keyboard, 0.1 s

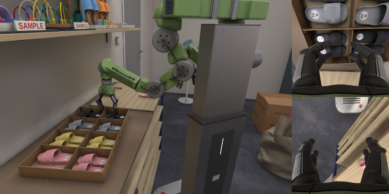R 312 412 1337, 0 100 0, -92 0 -40, 126, tips 18 -74 147, 18 74 147, -18 74 147, -18 -74 147. L -228 472 1047, -4 100 0, -99 -4 13, 49, tips 18 32 146, 18 -32 146, -18 -32 146, -18 33 146. Base. Camera 575, 0 36 93, 100 -1 0

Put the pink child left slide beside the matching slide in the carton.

L> d7 w27
